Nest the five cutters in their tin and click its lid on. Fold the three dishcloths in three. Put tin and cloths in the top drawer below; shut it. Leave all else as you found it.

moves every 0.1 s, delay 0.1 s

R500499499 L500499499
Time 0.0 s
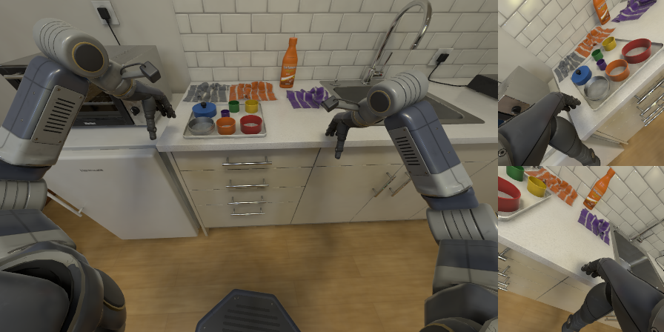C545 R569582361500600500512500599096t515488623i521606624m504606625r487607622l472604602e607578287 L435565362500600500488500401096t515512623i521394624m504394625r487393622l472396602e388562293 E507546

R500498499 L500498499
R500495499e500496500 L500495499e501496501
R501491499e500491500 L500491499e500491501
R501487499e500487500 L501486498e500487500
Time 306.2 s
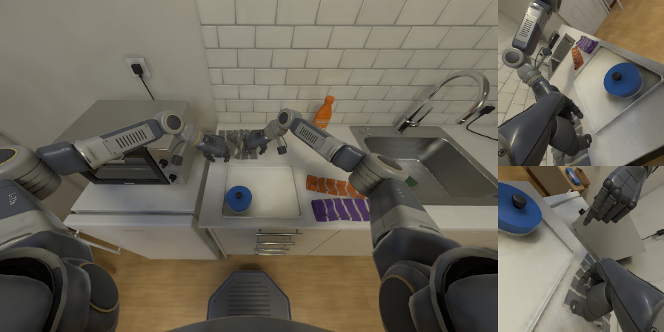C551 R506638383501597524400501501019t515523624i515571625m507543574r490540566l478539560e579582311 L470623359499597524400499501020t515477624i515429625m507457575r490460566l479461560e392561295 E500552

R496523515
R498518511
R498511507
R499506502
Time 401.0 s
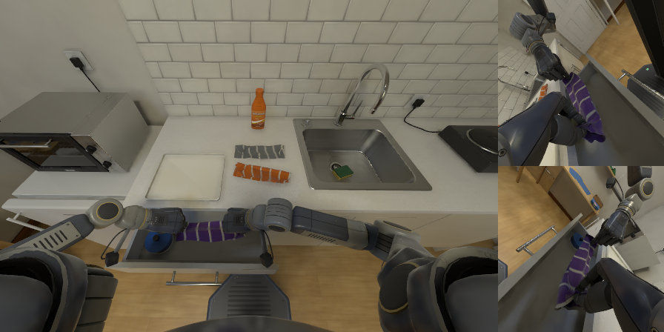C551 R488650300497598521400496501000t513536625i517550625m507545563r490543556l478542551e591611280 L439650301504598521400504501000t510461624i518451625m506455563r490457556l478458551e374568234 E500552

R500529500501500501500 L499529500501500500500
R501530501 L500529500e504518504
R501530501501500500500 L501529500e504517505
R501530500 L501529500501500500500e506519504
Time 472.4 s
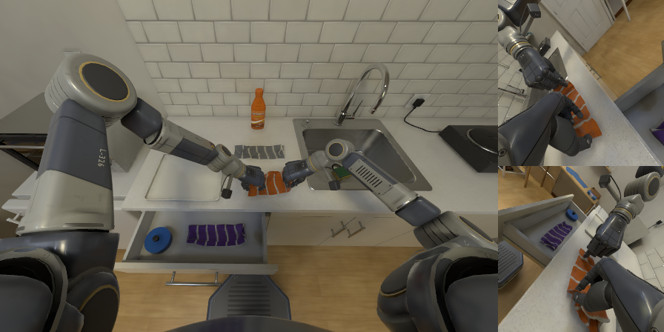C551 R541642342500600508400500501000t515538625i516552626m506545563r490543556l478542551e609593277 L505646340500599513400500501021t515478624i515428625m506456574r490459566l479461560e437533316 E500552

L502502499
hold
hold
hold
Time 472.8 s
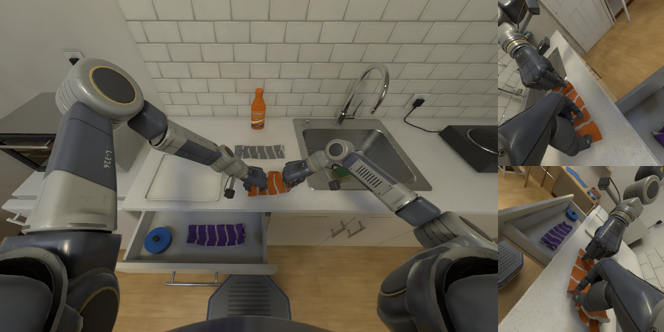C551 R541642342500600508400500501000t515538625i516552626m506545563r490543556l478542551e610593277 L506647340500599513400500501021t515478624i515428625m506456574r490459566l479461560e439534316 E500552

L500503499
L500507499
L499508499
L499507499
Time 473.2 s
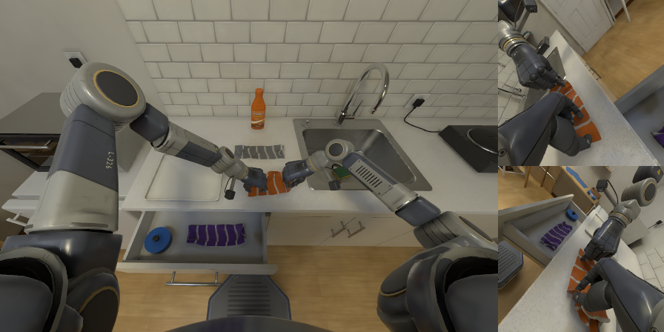C551 R541642342500600508400500501000t515538625i516552626m506545563r490543556l478542551e610593277 L506650340500599513400500501021t515478624i515428625m506456574r490459566l479461560e438536317 E500552

L499506499
L499504498
L499502498499500500500
L499502498499500500500t500497500i500503500
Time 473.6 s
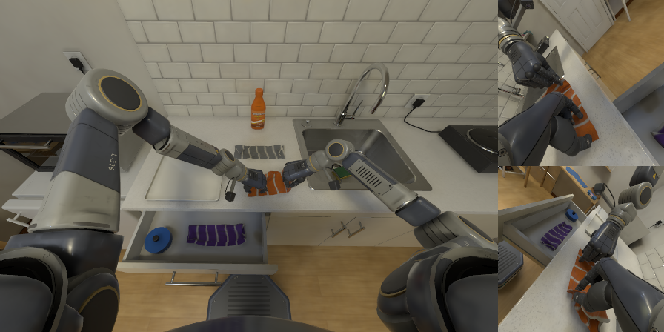C551 R541642342500600508400500501000t515538625i516552626m506545563r490543556l478542551e610593277 L507652340500599513400500500020t515478624i515429625m506456574r490459566l479461560e438539318 E500552

Lt500493499i501507499m500500498r500500498l500500498
Lt501489498i502511498m500500497r500500497
Lt501492499i501508499m500500497l501500497
Lt501491498i501508498m500500497r500500497
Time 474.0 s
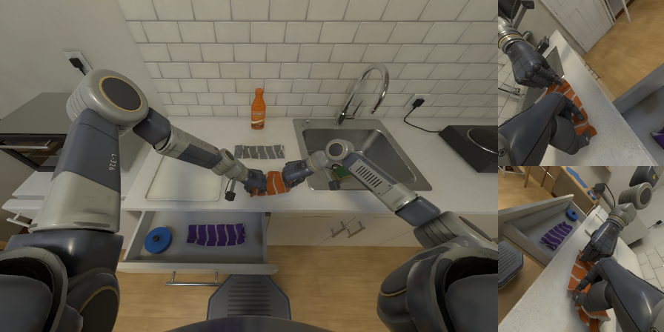C551 R541642342500600508400500501000t515538625i516552626m506545563r490543556l478542551e610593277 L507652340500599512400500500012t515472623i516435624m506456572r490459564l479461558e438539318 E500552

L499501499t501486496i501512496m500500497r500500497l501499497
L500501499t502486496i502513496m500500497
L501500499t501490497m500500497r500500497l500500498
L501499499t501494499i501506499m500500497l500500498
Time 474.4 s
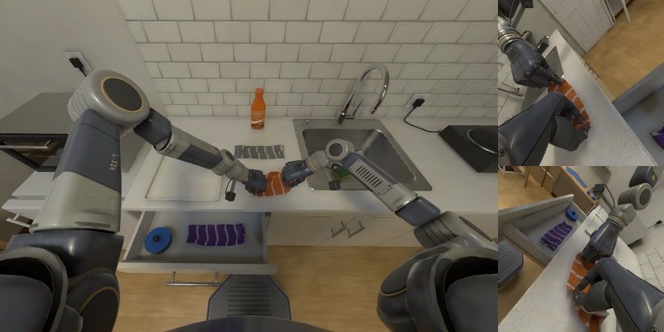C551 R541642342500600508400500501000t515538625i516552626m506545563r490543556l478542551e610593277 L507652340500599512400500500000t516461621i517445622m507457568r490460561l479460555e439539318 E500552

Lt501492498i501507498m500500497r500499497l500500498
L501500499t500494499i500506499m500500497l500499498
L501500499t500499500i500501500r500499498l500499498
L501500499t500497500i500503500m500499498r500499498
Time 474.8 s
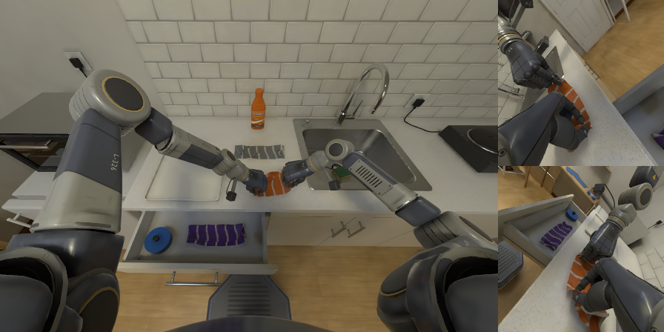C551 R541642342500600508400500501000t515538625i516552626m506545563r490543556l478542551e610593277 L508652340500599512400500501000t516461622i517446623m507456564r490459558l478460552e439539318 E500552

Lt500494499i501505499l500499499
L501500499t501492498i501507498m500499499r499499499
L501501499t501489496i502510496r499499499
Lt501487495i502512495
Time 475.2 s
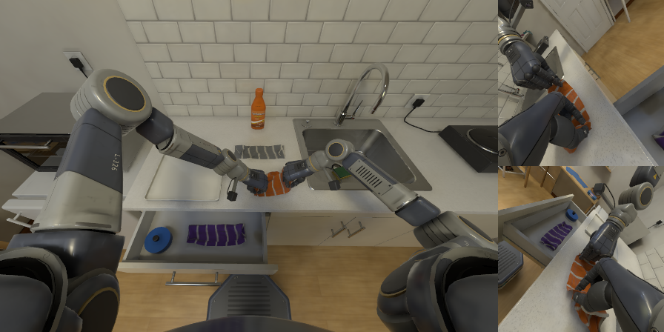C551 R541642342500600508400500501000t515538625i516552626m506545563r490543556l478542551e610593277 L508652340500599512400500501000t516461623i517446624m507455563r490458556l478458551e440539318 E500552

L500501499t501485494i502514494
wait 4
R499498499 L498497499
R498496498501500500500 L497493499
R496493499 L496487500499500500500t501488496i502511496r500499500
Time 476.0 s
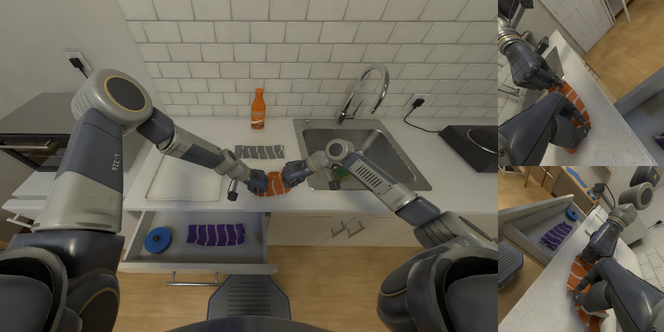C551 R541642342500600508400500501000t515538625i516552626m506545563r490543556l478542551e610593277 L508651340500599512400500501000t516461623i516446624m507455563r490457556l478458551e440538318 E500552

R496490499 L494481499t500494498i501506498e496487496
R495489499 L493479500499500500500t500496499i500504499
R495490500 L492480502499500500500t500495499
R495491500e500493507 L491482502498500500500i501505499e492488494
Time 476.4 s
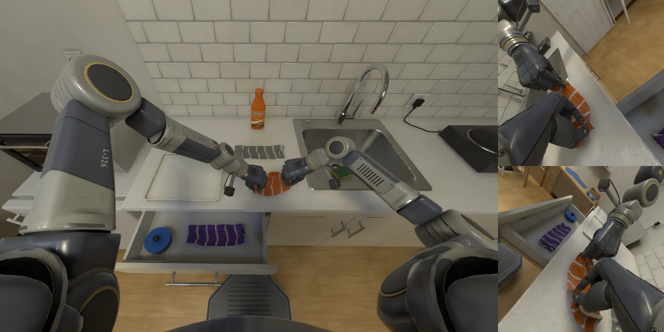C551 R539639342500600509400500501000t515538625i516552626m506545563r490543556l478542551e610592278 L506645340500599511400500501000t516461623i516445624m507455563r490457556l478458551e438532316 E500552

R495490500 L490482503e488490494
R495490500 L489482503e488490494
R495490500499500500500 L490482503499500500500t501494498i501506498e489491494
R496492500 L492486501
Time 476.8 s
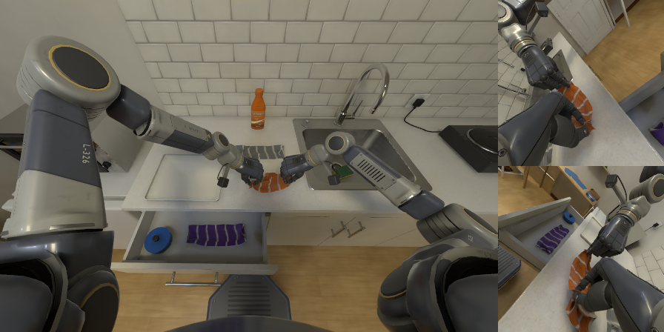C551 R537634342500600509400500501000t515538625i516552626m506545563r490543556l478542551e610589280 L502636342500600509400500500000t515461623i517445625m507455563r490457556l478458551e434527313 E500552

R498495500 L495491501
L498496500
hold
R499500499 L499499499
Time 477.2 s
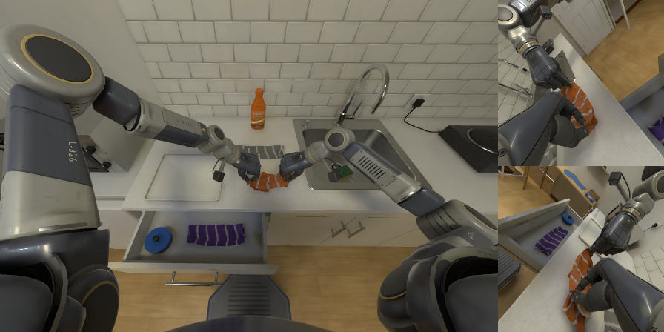C551 R537632343500600508400500501000t515538625i516552626m506545563r490543556l478542551e610588282 L500632342500600508400500500000t516461623i517446624m507455563r490457556l478458551e432524311 E500552

hold
hold
hold
R499499498
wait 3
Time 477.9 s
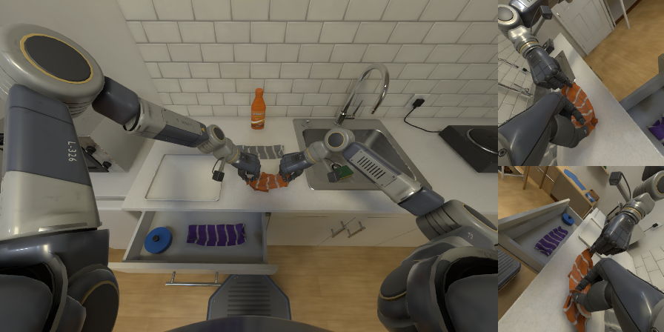C551 R536632342500600508400500501000t515538625i516552626m506545563r490543556l478542551e610588281 L500632342500600508400500500000t516461623i517446624m507455563r490457556l478458551e431524311 E500552

Le494506501
Le487511502
Le484514502
Le484515502
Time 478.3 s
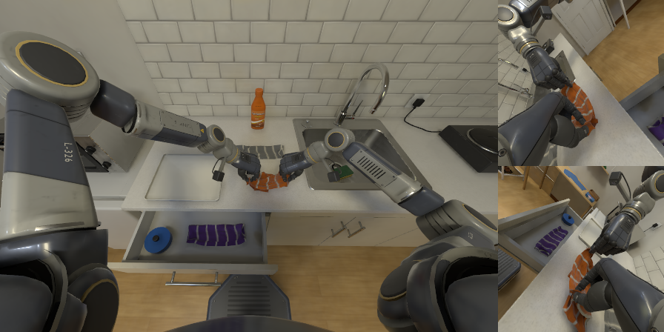C551 R536632342500600508400500501000t515538625i516552626m506545563r490543556l478542551e610588281 L500632342500600508400500500000t516461623i517446624m507455563r490457556l478458551e428526311 E500552

Le484516501
Le485517501
Le485520501
Le484521500
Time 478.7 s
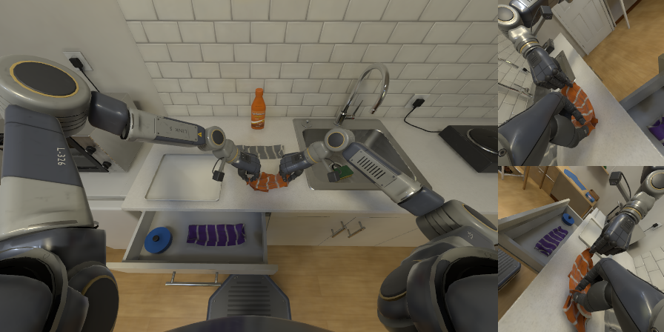C551 R536632342500600508400500501000t515538625i516552626m506545563r490543556l478542551e610588281 L500632342500600508400500500000t516461623i517446624m507455563r490457556l478458551e421532311 E500552

Le485523500
Le485523499
Le484527498
Le484531497
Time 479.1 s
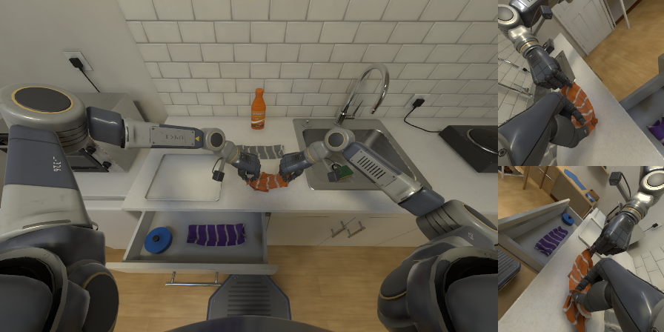C551 R536632342500600508400500501000t515538625i516552626m506545563r490543556l478542551e610588281 L500632342500600508400500500000t516461623i517446624m507455563r490457556l478458551e414541311 E500552

Le488531497
Le488533496
R499496499 L499497499e492525496
R499493500 L498493500e495510497
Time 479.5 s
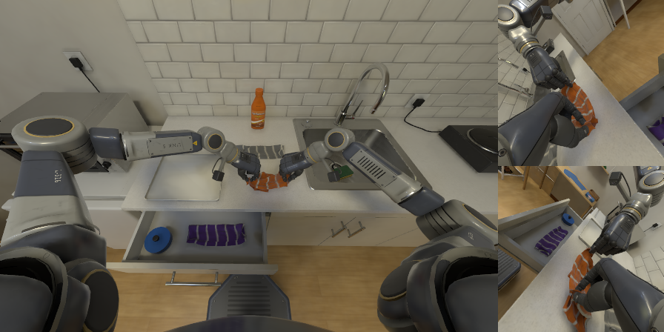C551 R536632342500600508400500501000t515538625i516552626m506545563r490543556l478542551e610588281 L500632342500600508400500500000t516461623i517446624m507455563r490457556l478458551e408555309 E500552

R499487501 L497488501e498499499
R498481503 L496482502
R498478503 L496478504
R498478504 L495478504
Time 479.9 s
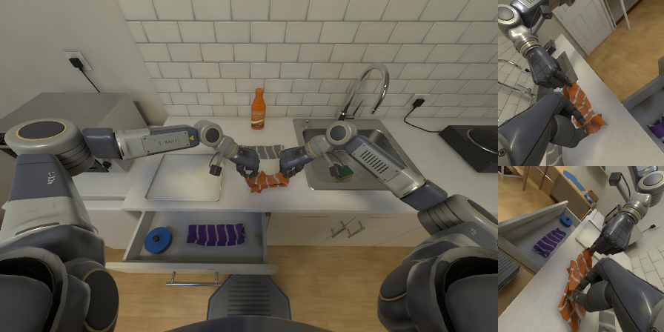C551 R536625344500600508400500501000t515538625i516552626m506545563r490543556l478542551e610585283 L498625344500600508400500500000t516461623i517446624m507455563r490457556l478458551e406556308 E500552

R498478504 L495478504
R498477504e499485510 L495478504
R498478504 L496477504
R498478505 L496478505
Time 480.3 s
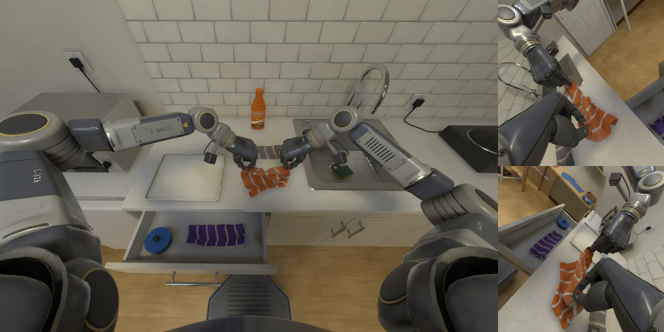C551 R535617346500600508400500501000t515538625i516552626m506545563r490543556l478542551e610580287 L497617346500600508400500500000t516461623i517446624m507455563r490457556l478458551e405551307 E500552

R498478505 L496478505e499498499
R499478505 L496478506
R499478506 L497478506
R498478506 L497478505
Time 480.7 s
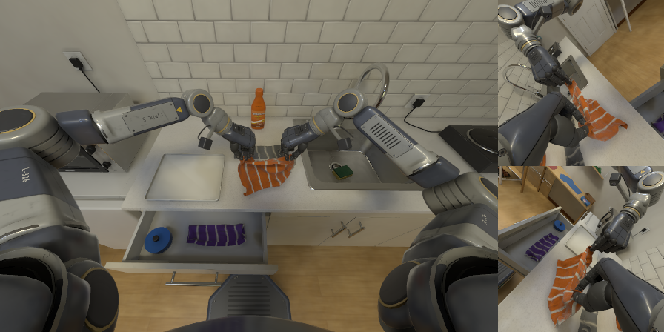C551 R535606349500600508400500501000t515538625i516552626m506545563r490543556l478542551e609575291 L495606349500600508400500500000t516461623i517446624m507455563r490457556l478458551e404548306 E500552

R498479506e496484510 L497478506
R499479505 L497479506
R499478506 L497478506
R498478506 L496478505
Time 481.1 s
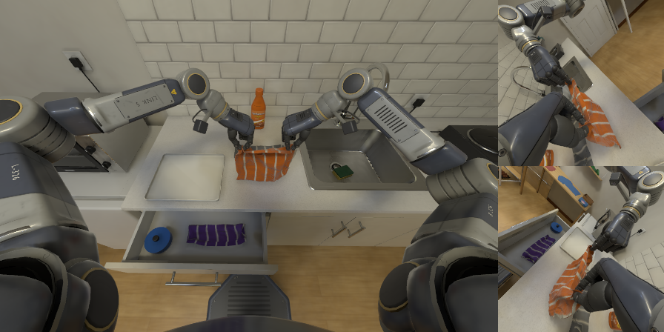C551 R534596352500600508400500501000t515538625i516552626m506545563r490543556l478542551e608568294 L494596352500600508400500500000t516461623i517446624m507455563r490457556l478458551e405544306 E500552

R499479506 L496478506
R498478506 L497479506
R499482504 L497482505
R499487503 L498487503
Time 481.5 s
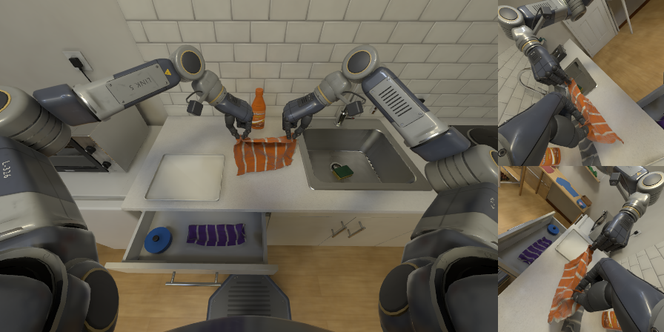C551 R533587355500600508400500501000t515538625i516552626m506545563r490543556l478542551e605563298 L492587355500600508400500500000t516461623i517446624m507455563r490457556l478458551e406540306 E500552

R499492501e497491504 L499493501
L499497499
hold
hold
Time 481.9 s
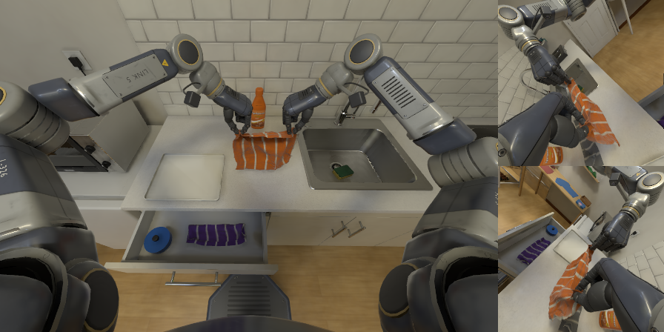C551 R533583356500600508400500501000t515538625i516552626m506545563r490543556l478542551e604559299 L492583356500600508400500500000t516461623i517446625m507455563r490457556l478458551e407538306 E500552

hold
hold
hold
L500500499
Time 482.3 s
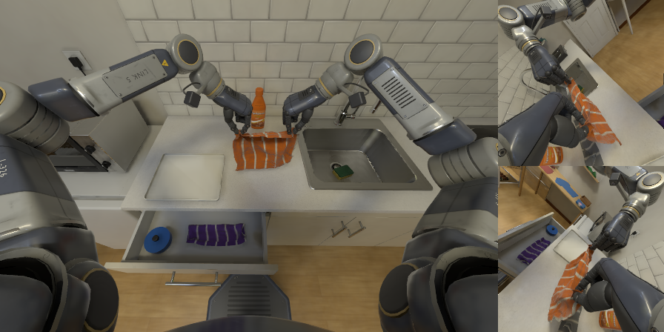C551 R533583356500600508400500501000t515538625i516552626m506545563r490543556l478542551e604559299 L492584356500600508400500500000t516461623i517446625m507455563r490457556l478458551e407538306 E500552

hold
L499500499
hold
hold
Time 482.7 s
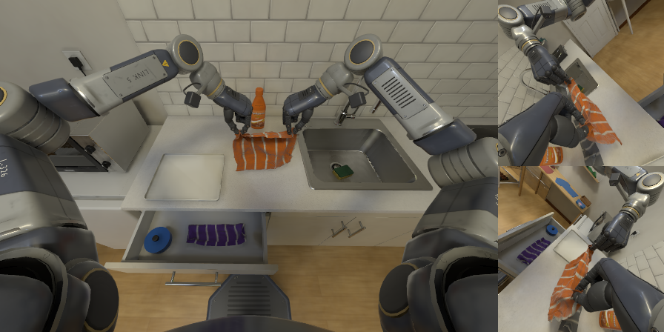C551 R533583356500600508400500501000t515538625i516552626m506545563r490543556l478542551e604559299 L492584356500600508400500500000t516461623i517446625m507455563r490457556l478458551e407538306 E500552

hold
hold
hold
hold
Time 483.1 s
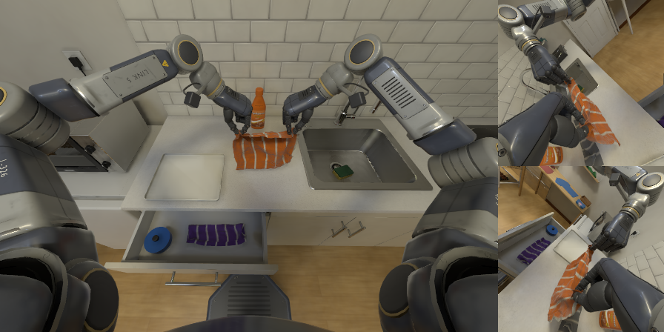C551 R533583356500600508400500501000t515538625i516552626m506545563r490543556l478542551e604559299 L492584356500600508400500500000t516461623i517445625m507455563r490457556l478458551e407538306 E500552

hold
hold
hold
hold
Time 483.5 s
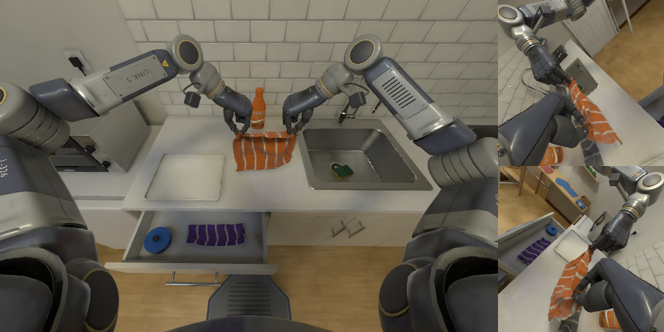C551 R533583356500600508400500501000t515538625i516552626m506545563r490543556l478542551e604559299 L492584356500600508400500500000t516461623i517445625m507455563r490457556l478458551e407538306 E500552

hold
hold
hold
R500499502 L500499502
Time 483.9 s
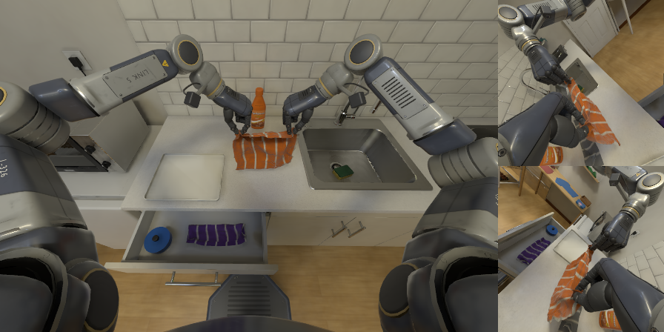C551 R533583356500600508400500501000t515538625i516552626m506545563r490543556l478542551e604559299 L492584356500600508400500500000t516461623i517445625m507455563r490457556l478458551e407538306 E500552

R500495520 L500494520
R500491532 L500491531
R500494498 L499494498
R499498452 L499498453
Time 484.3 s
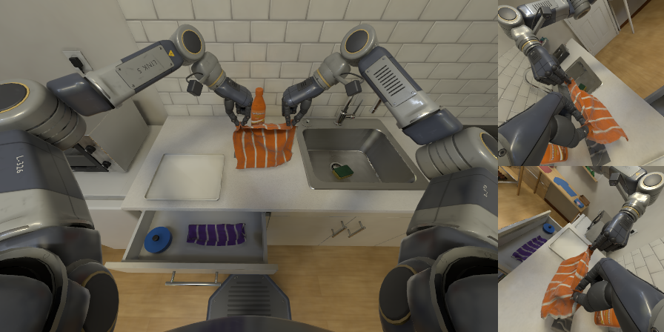C551 R533581364500600508400500501000t515538625i516552626m506545563r490543556l478542551e599558304 L492582364500600508400500500000t516461623i517446625m507455563r490457556l478458551e412539310 E500552

R500497441e528505472 L499497441
R500496488e503495498 L499497488t500492497i501508497e498501500
R500499544e474491526 L500499545t501490496i502510496e526517522
R499504556e470492528 L500504556t501488496i502511496e531515523
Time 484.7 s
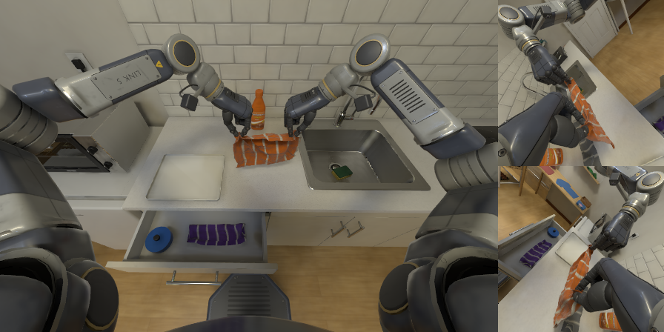C551 R533581355500600509400500501000t515538625i516552626m506545563r490543556l478542551e607560300 L492581356500600509400500500000t515461623i517446624m507455563r490457556l478458551e405536307 E500552

R499504506 L499505506t501493498i501506498
R500500449e527507475 L499500449i500507498
R500496439 L499495439t500494498i500506498
R500500484 L499500484t500491497i501508497
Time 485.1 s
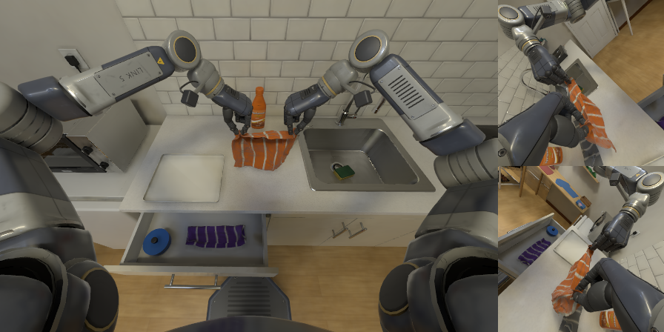C552 R533581349500600508400500500000t515538625i516552626m506545563r490543556l478542551e606558295 L492582349500600507400500501000t515461624i516445625m507455563r490457556l478458551e406536302 E500552

R500507526 L500507526t501492497
R499510530 L500511531t501493498i501507498
hold
hold
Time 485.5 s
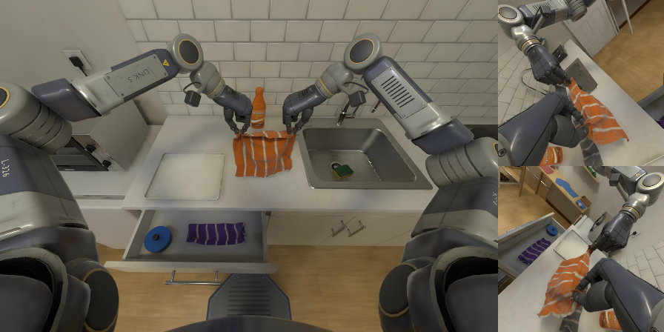C551 R533584356500600507400500501000t515538625i516552626m506545563r490543556l478542551e604560299 L492584357500600507400500500000t515461624i516446625m507455563r490457556l478458551e407539306 E500552

hold
hold
hold
R500501502
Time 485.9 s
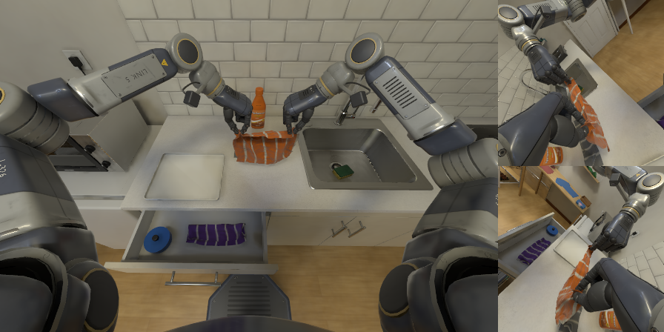C551 R533583356500600508400500501000t515538625i516552626m506545563r490543556l478542551e605560300 L492583356500600508400500500000t515461624i516446625m507455563r490457556l478458551e407538307 E500552

hold
hold
hold
L499497496
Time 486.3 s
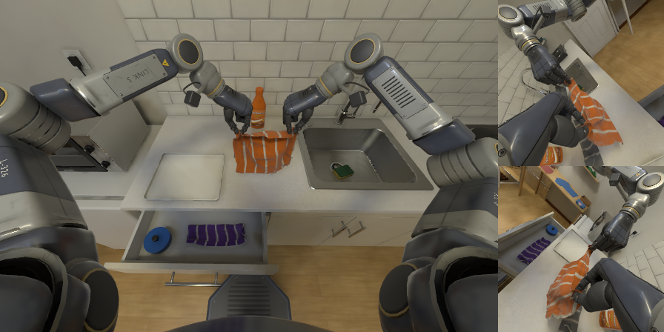C551 R533583356500600508400500501000t515538625i516552626m506545563r490543556l478542551e604560299 L492584356500600508400500500000t515461624i516446625m507455563r490457556l478458551e407539306 E500552

L500497497
hold
hold
L499500500
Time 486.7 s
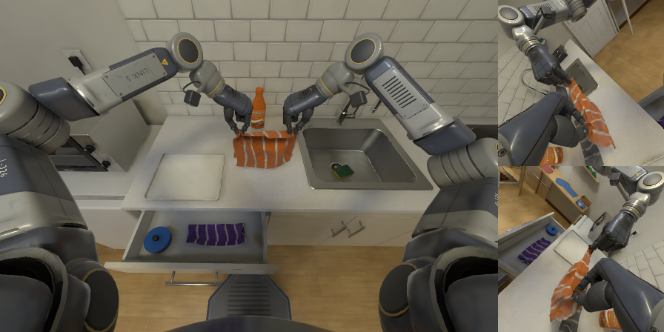C551 R533583356500600508400500501000t515538625i516552626m506545563r490543556l478542551e604560299 L492583356500600508400500500000t515461624i516446625m507455563r490457556l478458551e407538306 E500552

hold
hold
hold
hold
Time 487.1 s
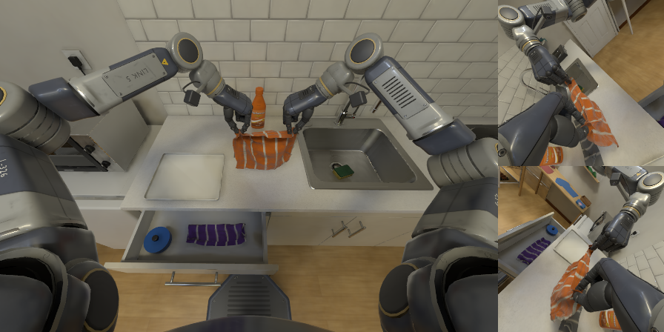C551 R533583356500600508400500501000t515538625i516552626m506545563r490543556l478542551e604560299 L492583356500600508400500500000t515461624i516446625m507455563r490457556l478458551e407538306 E500552

hold
hold
hold
hold
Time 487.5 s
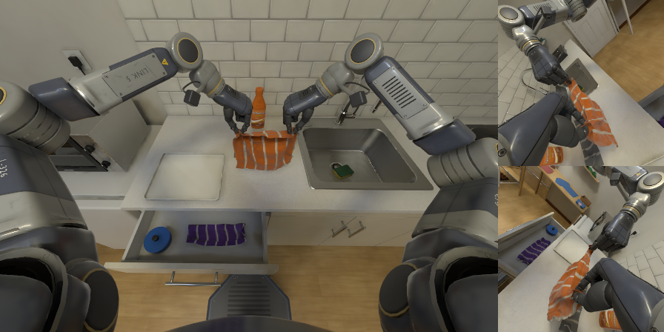C551 R533583356500600508400500501000t515538625i516552626m506545563r490543556l478542551e604560299 L492583356500600508400500500000t515461624i516446625m507455563r490457556l478458551e407538306 E500552

hold
hold
hold
hold
